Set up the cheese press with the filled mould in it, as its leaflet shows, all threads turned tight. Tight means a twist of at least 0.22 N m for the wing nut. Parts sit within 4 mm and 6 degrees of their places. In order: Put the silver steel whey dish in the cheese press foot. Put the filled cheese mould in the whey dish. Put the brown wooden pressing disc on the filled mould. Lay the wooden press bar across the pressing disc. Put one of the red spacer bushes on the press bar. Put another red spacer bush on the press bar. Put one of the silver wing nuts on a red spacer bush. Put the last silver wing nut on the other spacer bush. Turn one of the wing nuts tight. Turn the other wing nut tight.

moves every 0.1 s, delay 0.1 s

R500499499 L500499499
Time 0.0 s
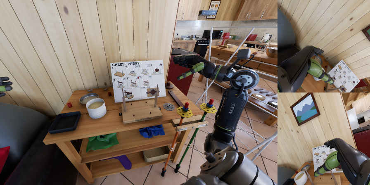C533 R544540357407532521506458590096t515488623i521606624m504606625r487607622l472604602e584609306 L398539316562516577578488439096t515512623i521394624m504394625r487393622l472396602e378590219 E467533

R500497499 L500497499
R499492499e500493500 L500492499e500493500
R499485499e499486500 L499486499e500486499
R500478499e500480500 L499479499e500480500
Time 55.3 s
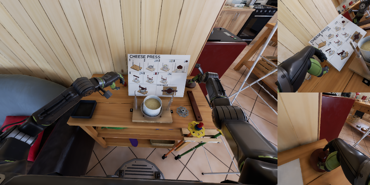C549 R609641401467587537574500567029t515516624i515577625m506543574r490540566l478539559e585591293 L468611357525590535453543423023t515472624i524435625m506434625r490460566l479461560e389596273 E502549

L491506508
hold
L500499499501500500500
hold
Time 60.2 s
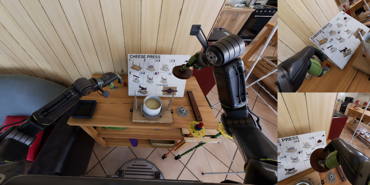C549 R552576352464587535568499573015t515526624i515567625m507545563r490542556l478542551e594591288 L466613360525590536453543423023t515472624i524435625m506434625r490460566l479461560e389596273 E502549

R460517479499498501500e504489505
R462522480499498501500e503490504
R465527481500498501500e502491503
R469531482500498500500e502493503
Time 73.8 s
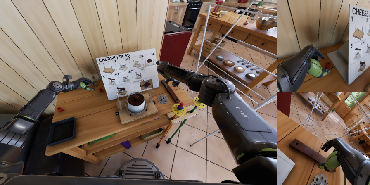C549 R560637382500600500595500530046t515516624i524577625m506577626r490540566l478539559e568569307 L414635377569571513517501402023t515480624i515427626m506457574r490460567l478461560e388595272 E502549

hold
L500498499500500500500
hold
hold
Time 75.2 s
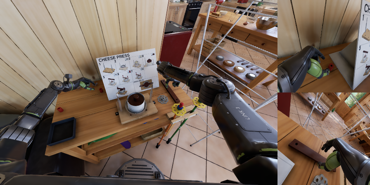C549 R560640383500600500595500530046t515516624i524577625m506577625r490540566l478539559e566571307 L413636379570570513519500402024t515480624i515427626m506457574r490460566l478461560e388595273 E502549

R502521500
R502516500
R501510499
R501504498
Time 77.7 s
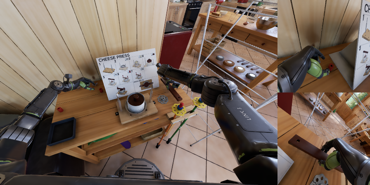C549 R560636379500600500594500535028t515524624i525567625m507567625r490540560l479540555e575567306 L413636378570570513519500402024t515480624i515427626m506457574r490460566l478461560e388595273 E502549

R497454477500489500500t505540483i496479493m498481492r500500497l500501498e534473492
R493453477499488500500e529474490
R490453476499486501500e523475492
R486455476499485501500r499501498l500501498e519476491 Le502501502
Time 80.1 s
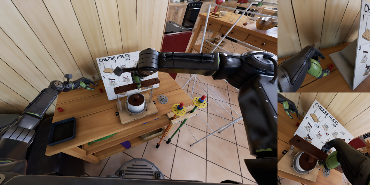C549 R495594344501600500468500595028t515524624i524567625m506567625r490543556l478542551e579545306 L413636379570570513519500402024t515480624i515427626m506457574r490460566l478461560e389595273 E502549

hold
hold
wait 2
R499501498500501501500
R498504498499502501500
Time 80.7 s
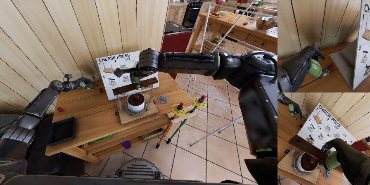C549 R495594344500600500466500594028t515524624i524567625m506567625r490543556l478542551e579545306 L413636379570570513519500402024t515480624i515427626m506457574r490460566l478461560e389595273 E502549

R498506498499502501500
R499507499
R500507499
R501506499
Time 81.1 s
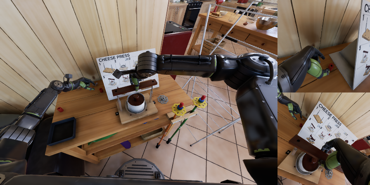C549 R493597343498600499468500595028t515524624i524567625m506567625r490543556l478542551e578547306 L413636379570570513519500402024t515480624i515427626m506457574r490460566l478461560e389595273 E502549

R501507499
R501508499
hold
hold
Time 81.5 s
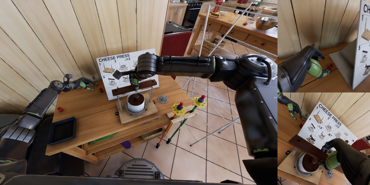C549 R493597344498600500468499595028t515524624i524566625m506567624r490543556l478542551e578547307 L413636379570570513519500402024t515480624i515427626m506457574r490460566l478461560e389595274 E502549

R501504499
R501499499
R501499499
R501499498
hold
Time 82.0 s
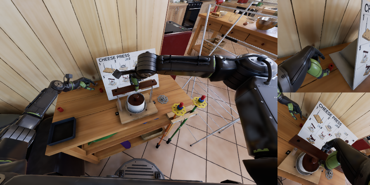C549 R493597344498600499468500595028t515524624i524567625m506567625r490543556l478542551e578547306 L413636379570570513519500402024t515480624i515427626m506457574r490460566l478461560e389595273 E502549

R502499498
hold
R501501499
R501503499
R501505499
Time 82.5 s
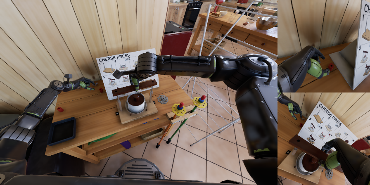C549 R493597343498600499468500595028t515524624i524567625m506567625r490543556l478542551e578547306 L413636379570570513519500402024t515480624i515427626m506457574r490460566l478461560e389595273 E502549

R501507499
R501507499i497478492m500482493
hold
hold
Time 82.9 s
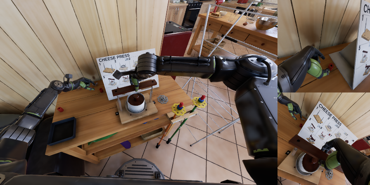C549 R493597344498600500468499595028t515524624i525566625m507567625r490543556l478542551e578548307 L413636379570570513519500402024t515480624i515427626m506457574r490460566l478461560e389595274 E502549

R501502498
R501498498
R502498499
R503498500
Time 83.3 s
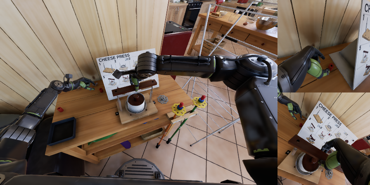C549 R494597343498600499468500595028t515524624i525566625m507567625r490543556l478542551e578547306 L413636379570570513519500402024t515480624i515427626m506457574r490460566l478461560e389595273 E502549

hold
hold
Rt506540482
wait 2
R501497499
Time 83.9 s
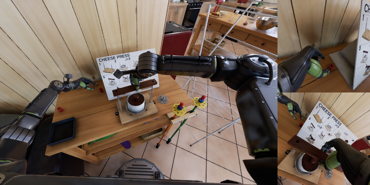C549 R494597344498600499468500595028t515524624i525566625m508567625r490543556l478542551e579547306 L413636379570570513519500402024t515480624i515427626m506457574r490460566l478461560e389595273 E502549

R501495499
R501496499500502500500
R501497498500504500500
R501498498501503500500t507540482
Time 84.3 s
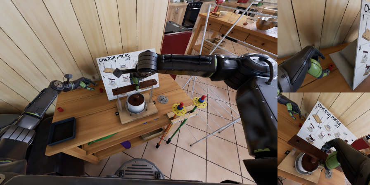C549 R494596344499600499471501596028t515525624i525566625m508568625r490543556l478542551e578547306 L413636379570570513519500402024t515480624i515427626m506457574r490460566l478461560e389595273 E502549

hold
hold
R502501499
R502503499
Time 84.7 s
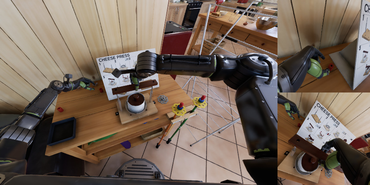C549 R494596344499600500472500596028t516524624i525567625m508567625r490543556l478542551e578547306 L413636379570570513519500402024t515480624i515427626m506457574r490460566l478461560e389595273 E502549

R501503499
R501503499
R501504499
R501506499
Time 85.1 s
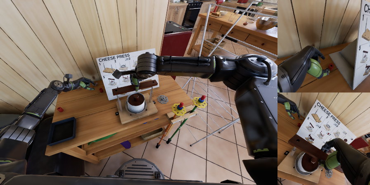C549 R494597344498600500472499596028t516525624i525567625m508567625r490543556l478542551e578548306 L413636379570570513519500402024t515480624i515427626m506457574r490460566l478461560e389595273 E502549

R501506499499500500500
hold
hold
R501505499
R501504499
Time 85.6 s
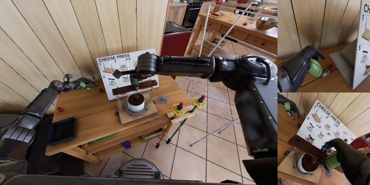C549 R494597344498600500472500596028t516524624i525566625m508567625r490543556l478542551e578548307 L413636379570570513519500402024t515480624i515427626m506457574r490460566l478461560e389595274 E502549

hold
R501504500
hold
R501504501
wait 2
R501504500
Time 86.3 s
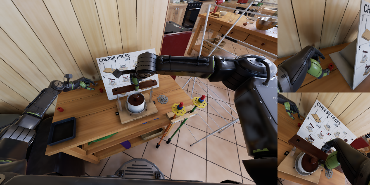C549 R494597345498600499472500596028t516524624i525566625m508567625r490543556l478542551e578548307 L413636379570570513519500402024t515480624i515427626m506457574r490460566l478461560e389595274 E502549

hold
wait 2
R501504500
hold
R501498500
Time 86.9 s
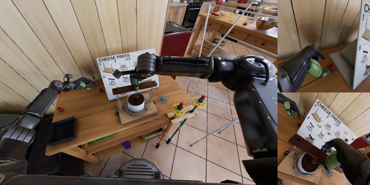C549 R494599345498600499472501596028t516524624i525566625m508567625r490543556l478542551e578548306 L413636379570570513519500402024t515480624i515427626m506457574r490460566l478461560e389595273 E502549

hold
hold
hold
hold
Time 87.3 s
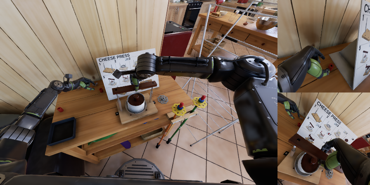C549 R494598345498600499472500596028t516524624i525567625m508567625r490543556l478542551e578548306 L413636379570570513519500402024t515480624i515427626m506457574r490460566l478461560e389595273 E502549

R501499498500499500500
R501499496500497500500
R502499496501497499500
R501500497e499496500
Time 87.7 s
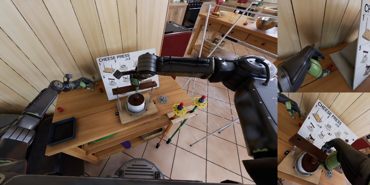C549 R494599344499600500469500595028t517524624i525567625m508567625r490543556l478542551e578548306 L413636379570570513519500402024t515480624i515427626m506457574r490460566l478461560e389595273 E502549

R501500498501499499500
R500500498500499499500
R501499498500499499500
R501499498
